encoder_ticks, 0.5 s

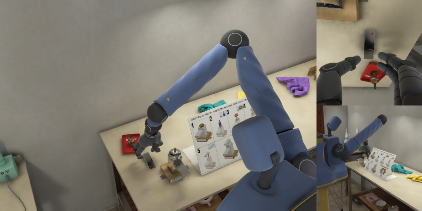R joints 126 11 -120 118 -59 5 111, 684 52 65, 30 -1 -95, 13 99 3, 45, tips 0 -35 176, 15 33 178, -15 33 178. Torso joints 524. Camera -303 623 1316, 64 -42 -64, -56 -83 -2
3484,2174,681,3393,1376,2101,3313,45,0,-35,176,15,33,178,-15,33,178,524

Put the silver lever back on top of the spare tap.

3457,2165,663,3396,1388,2065,3320,46,0,-35,177,15,32,178,-15,33,178,524
